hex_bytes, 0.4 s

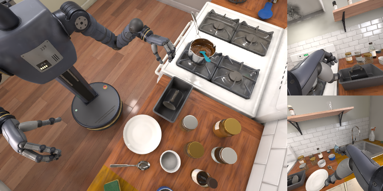R -280 445 47, 81 57 13, 35 -28 -89, 96, tips 15 -12 123, 21 106 124, 4 106 125, -13 107 122, -28 104 102. L 98 560 415, 37 68 -63, -75 62 23, 35, tips 15 -22 124, 21 -72 126, 4 -71 125, -12 -72 122, -28 -74 109. Camera 754, -1 93 38, 100 2 0

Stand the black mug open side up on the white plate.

8008008008008008000008008008008008008008008008008008008008008008009EC7E9B9B92D51F963C568007B47F47FF8287F380082F7F38008218007FF82A7FE
